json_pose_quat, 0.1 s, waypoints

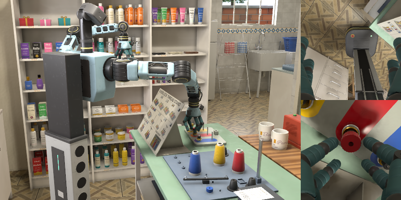R 505 -363 64, 0 0 -100, -7 -100 0, 33, tips 19 -25 131, 19 25 131, -19 24 131, -19 -24 131. L 472 147 418, 0 0 -100, 0 -100 0, 112, tips 19 66 131, 19 -66 131, -19 -66 131, -19 66 131. Base. Camera -1008 -1306 672, 75 62 -24, 64 -77 -1
{"right": {"position": [0.505, -0.363, 0.064], "rotation": [0.001, 0.999, -0.037, 0.001], "gripper": 0.033, "thumb": [0.019, -0.025, 0.131], "index": [0.019, 0.025, 0.131], "middle": [-0.019, 0.024, 0.131], "ring": [-0.019, -0.024, 0.131]}, "left": {"position": [0.472, 0.147, 0.418], "rotation": [0.000, -1.000, 0.000, 0.001], "gripper": 0.112, "thumb": [0.019, 0.066, 0.131], "index": [0.019, -0.066, 0.131], "middle": [-0.019, -0.066, 0.131], "ring": [-0.019, 0.066, 0.131]}, "base": [0.000, 0.000, 0.000]}

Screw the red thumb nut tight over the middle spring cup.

{"right": {"position": [0.504, -0.368, 0.064], "rotation": [0.001, 0.993, 0.116, 0.001], "thumb": [0.019, -0.026, 0.131], "ring": [-0.019, -0.023, 0.130]}, "left": {"position": [0.472, 0.146, 0.417], "rotation": [0.000, -1.000, 0.000, 0.000]}, "base": [0.000, 0.000, 0.001]}
